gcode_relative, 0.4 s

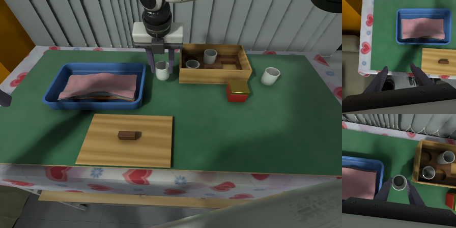R 607 -88 86, 26 -7 -96, -25 -97 0, 48. L 443 314 198, 19 -1 -98, -5 -100 0, 80. Base. Head -12 53. Camera 142 -16 456, 58 -13 -80, -22 -98 0

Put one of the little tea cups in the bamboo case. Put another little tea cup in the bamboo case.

T1 G91 G1 X10.6 Y-15.0 Z39.4 A0.0 B0.0 C0.0 S41.7
